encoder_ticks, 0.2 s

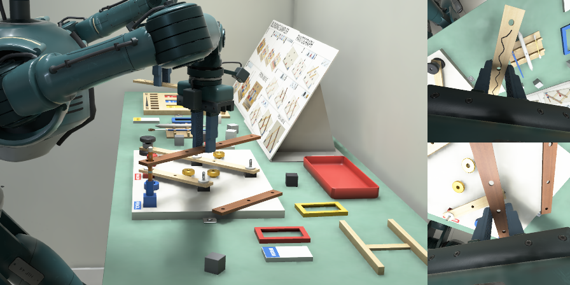R joints 113 26 -101 111 -70 82 40, 380 -58 93, 0 0 -100, 65 -76 0, 25. L joints 146 91 -121 120 103 -113 -8, 310 412 140, 0 0 -100, 64 77 0, 25. Torso joints 244. Base. Camera 260 -1401 442, 10 96 -25, 100 -10 2
3339,2349,896,3308,1246,2986,2508,25,3715,3081,677,3409,3217,765,1958,25,244,0,0,2048

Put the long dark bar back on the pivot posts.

3316,2348,878,3319,1215,2962,2518,19,3715,3081,677,3409,3217,765,1958,19,244,0,0,2048
